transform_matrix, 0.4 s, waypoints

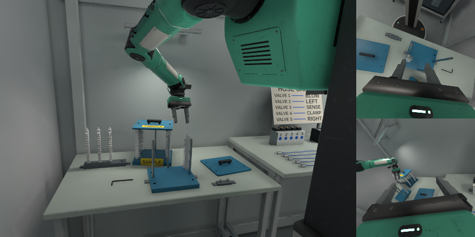R 354 -470 440, 82 56 -16, 49 -81 -32, 110. L 593 61 266, -54 6 -84, -1 100 7, 52. Base. Camera -314 464 499, 90 -38 -22, -38 -92 3
right matrix: 0.307 0.490 0.816 0.354 -0.182 -0.811 0.556 -0.470 0.934 -0.319 -0.160 0.440; gripper: 0.110
left matrix: -0.841 -0.009 -0.541 0.593 -0.048 0.997 0.058 0.061 0.539 0.075 -0.839 0.266; gripper: 0.052
base: 0.000 0.000 0.000

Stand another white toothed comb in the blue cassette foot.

right matrix: 0.306 0.491 0.816 0.354 -0.180 -0.812 0.556 -0.470 0.935 -0.317 -0.160 0.440
left matrix: -0.794 -0.463 -0.394 0.619 -0.491 0.870 -0.032 0.111 0.358 0.168 -0.919 0.269
base: 0.000 -0.001 -0.001
